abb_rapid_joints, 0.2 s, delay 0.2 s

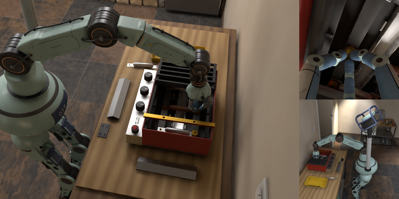R joints -5 54 58 -1 57 -168, 673 57 932, 9 0 -100, -99 11 -9, 9, tips 0 -13 147, 10 5 146, -11 7 147. Torso joints 307. Base. Camera 633 -759 1954, -12 62 -77, 98 19 0
MoveAbsJ [-4.9,54.5,57.8,-0.8,57.0,-168.4], vmax, fine, tool0;
g_MoveTo 8.7;
Set_thumb [0.0,-13.3,146.8];
Set_index [9.7,5.0,146.0];
Set_middle [-10.9,6.8,146.9];
Set_torso [306.8];
Set_base [0.0,0.0,0.0];

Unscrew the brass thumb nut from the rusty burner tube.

MoveAbsJ [-4.8,54.6,57.1,-0.8,57.9,-132.7], vmax, fine, tool0;
g_MoveTo 11.7;
Set_thumb [0.0,-12.3,146.9];
Set_index [13.5,7.7,148.5];
Set_middle [-9.8,6.4,146.7];
Set_base [-0.1,-0.1,0.0];
